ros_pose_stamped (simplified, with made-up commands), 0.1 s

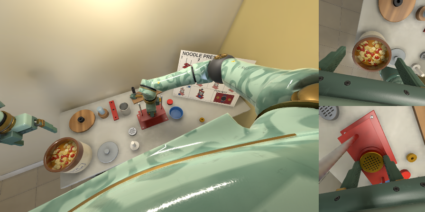R 406 -136 100, 0 -1 -100, 95 -33 0, 50. L 420 344 253, 0 1 -100, 0 -100 -1, 110. Base. Head -26 60. Camera 84 -29 740, 45 -22 -87, -43 -90 0
right_pose: {position: {x: 0.4056, y: -0.1356, z: 0.1001}, orientation: {x: 0.814, y: 0.581, z: -0.005, w: 0.003}}
right_gripper: {position: 0.0503}
left_pose: {position: {x: 0.4202, y: 0.3440, z: 0.2534}, orientation: {x: -1.000, y: 0.000, z: -0.001, w: 0.005}}
left_gripper: {position: 0.1100}
base: {forward: 0.0000, left: 0.0000, turn_left: 0.000}
head: {pan: -0.450, tilt: 1.051}

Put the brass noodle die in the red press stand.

right_pose: {position: {x: 0.4059, y: -0.1356, z: 0.0988}, orientation: {x: 0.814, y: 0.581, z: -0.005, w: 0.003}}
right_gripper: {position: 0.0759}
left_pose: {position: {x: 0.4203, y: 0.3440, z: 0.2534}, orientation: {x: -1.000, y: 0.000, z: -0.001, w: 0.005}}
base: {forward: 0.0001, left: -0.0002, turn_left: 0.000}
